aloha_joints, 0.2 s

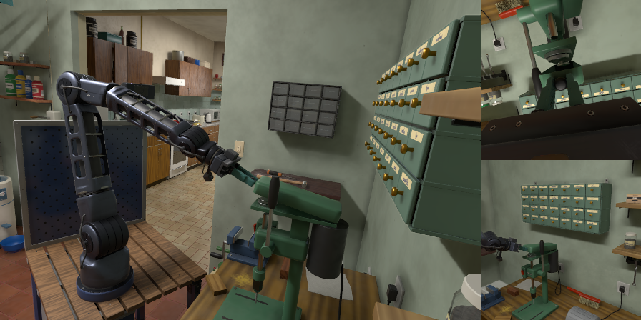R joints -13 -22 14 131 30 5 -25, 598 192 1354, 82 41 -40, -45 89 0, 21. Camera 1146 -402 1601, -70 68 -23, 68 73 9
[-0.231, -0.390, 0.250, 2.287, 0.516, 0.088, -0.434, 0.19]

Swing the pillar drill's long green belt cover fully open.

[-0.109, -0.395, 0.330, 2.216, 0.486, 0.230, -0.390, 0.00]
